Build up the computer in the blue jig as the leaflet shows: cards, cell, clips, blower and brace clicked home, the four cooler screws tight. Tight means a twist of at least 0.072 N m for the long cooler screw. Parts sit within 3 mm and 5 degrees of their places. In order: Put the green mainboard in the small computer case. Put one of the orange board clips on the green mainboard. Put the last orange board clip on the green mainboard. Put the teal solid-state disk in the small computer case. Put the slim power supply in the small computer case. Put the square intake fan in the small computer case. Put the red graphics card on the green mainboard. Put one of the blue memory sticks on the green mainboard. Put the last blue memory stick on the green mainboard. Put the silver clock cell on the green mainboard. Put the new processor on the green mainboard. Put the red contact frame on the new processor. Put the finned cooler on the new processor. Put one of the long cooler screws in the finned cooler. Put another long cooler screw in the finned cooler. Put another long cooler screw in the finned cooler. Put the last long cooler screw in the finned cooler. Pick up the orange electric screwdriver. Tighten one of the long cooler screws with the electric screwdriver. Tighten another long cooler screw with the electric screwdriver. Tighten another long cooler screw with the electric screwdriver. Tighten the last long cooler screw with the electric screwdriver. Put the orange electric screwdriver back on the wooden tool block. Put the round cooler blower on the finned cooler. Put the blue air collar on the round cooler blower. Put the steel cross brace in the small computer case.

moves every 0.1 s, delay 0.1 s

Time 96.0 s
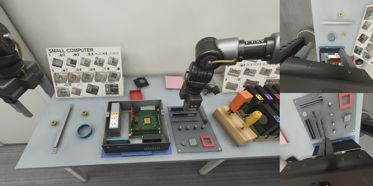C547 R554627346500600500504500400002e606535323 L419585322500600500519500598087e373501284 E497547

R452492486e458485512
R450498486e452490512
R450504485e453499511
R450509485
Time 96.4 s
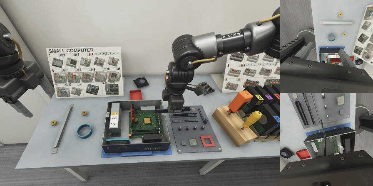C547 R531624340500600500504500400002e585529329 L419586322500600500519500598087e373501284 E497547

R451513486
R455517487
R465524490
R478530493
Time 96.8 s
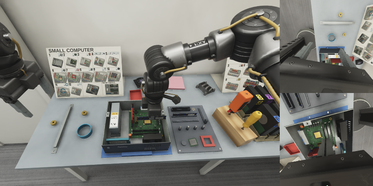C547 R513630335500600500504500400002e570533332 L419585322500600500519500598087e373501284 E497547

R490533497500500500500
R498531499
R500522500
R501512500
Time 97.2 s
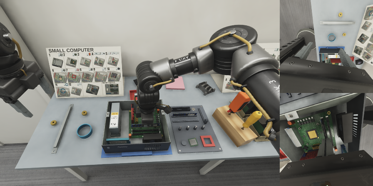C547 R509643333500600499504499400002e563544333 L419585322500600500519500598087e373501284 E497547

R500504500
hold
hold
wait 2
R501503500
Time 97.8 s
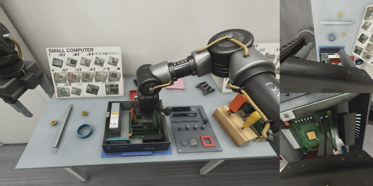C547 R509645334500600500504500400002e562547333 L419585322500600500519500598087e373501284 E497547

R501507500
R501509500
R500510500
R500510500
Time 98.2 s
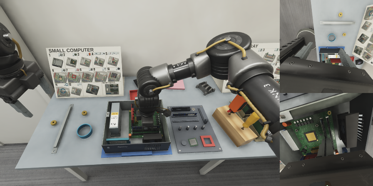C547 R509649334500600500504500400002e562549333 L419585322500600500519500598087e373501284 E497547

R500508500
R500506500
hold
hold
R500505500
